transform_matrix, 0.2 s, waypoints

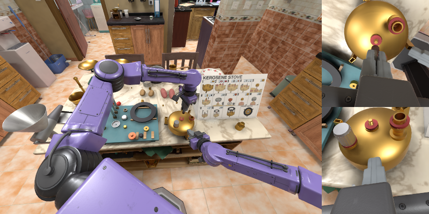R 488 69 94, 55 65 -53, 77 -64 1, 0. L 562 147 186, 0 0 -100, -57 -82 0, 6. Base. Head 31 49. Camera 114 39 702, 56 34 -75, 51 -86 0
right matrix: 0.339 0.766 0.546 0.488 0.411 -0.643 0.646 0.069 0.846 0.005 -0.533 0.094; gripper: 0.000
left matrix: 0.824 -0.567 -0.001 0.562 -0.567 -0.824 0.005 0.147 -0.004 -0.003 -1.000 0.186; gripper: 0.006
base: 0.000 0.000 0.000
head: 0.541 0.855

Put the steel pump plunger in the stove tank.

right matrix: 0.352 0.766 0.538 0.488 0.424 -0.643 0.638 0.069 0.834 0.004 -0.551 0.084
left matrix: 0.824 -0.567 0.000 0.577 -0.567 -0.824 -0.001 0.098 0.001 0.001 -1.000 0.182; gripper: 0.000
head: 0.539 0.855
